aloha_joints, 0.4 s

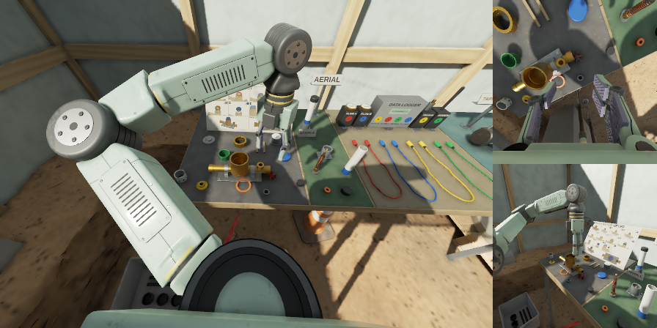R joints -56 107 65 119 61 102 -41, 589 -55 183, -1 -1 -100, -48 -88 1, 64. Torso joints 618. Camera 233 3 521, 65 3 -76, 4 -100 0
[-0.976, 1.876, 1.128, 2.074, 1.072, 1.781, -0.724, 0.53, 0.618]

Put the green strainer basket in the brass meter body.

[-1.092, 1.828, 1.244, 1.955, 1.200, 1.765, -0.727, 0.53, 0.618]
